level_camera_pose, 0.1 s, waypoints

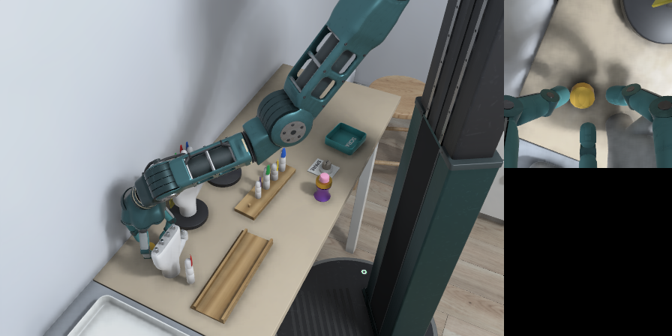R -236 956 757, 0 100 0, 89 0 -46, 44, tips 0 -31 152, 26 15 152, -26 15 152. Base. Camera 997, 0 69 72, 100 0 0
R441739439500600500589500454044t500500500i500500500m500500500 B500500500

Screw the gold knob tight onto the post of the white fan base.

R440741439500600500588500453044i501500500 B500500501
